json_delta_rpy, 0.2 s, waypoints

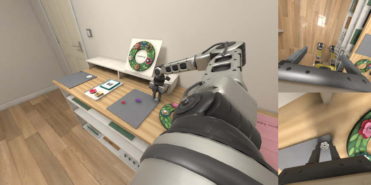R 283 -579 25, 1 0 -100, -99 15 -1, 29. L 389 106 395, 0 0 -100, 0 -100 0, 110. Base. Head -56 35. Camera 89 -73 447, 46 -68 -57, -83 -56 0

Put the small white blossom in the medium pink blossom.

{"right": {"position": {"x": -0.4, "y": -0.3, "z": 6.0}, "grip": 0.24}, "head": {"pan": 0.1, "tilt": 0.0}}
